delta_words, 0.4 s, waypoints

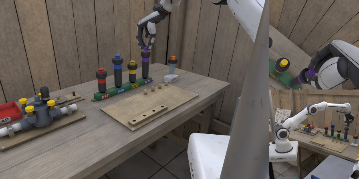R 64 217 1071, -2 100 2, -74 -3 68, 15, tips 22 47 176, 34 83 178, 9 84 178, -15 60 80, -31 59 72. Base. Camera 1218, 0 41 91, 100 -1 0

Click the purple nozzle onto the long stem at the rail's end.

R left 1 down 18 tipright 1 close 15t502527490i498488495m499486494r500501499l501500500 B500500500
